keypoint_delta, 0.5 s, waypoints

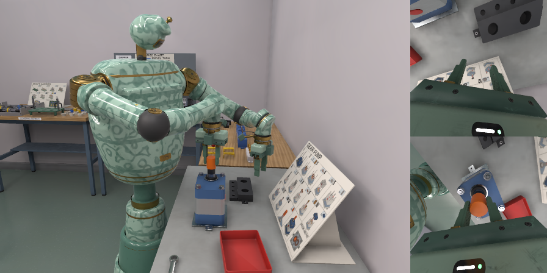R 25 400 1033, 0 100 0, 94 0 -33, 34. L 226 465 1095, 0 100 0, 57 0 82, 54. Base. Camera 621, 0 28 96, 100 0 0

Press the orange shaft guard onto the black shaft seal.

R500509500509501495490501502 L500500500 B500500500
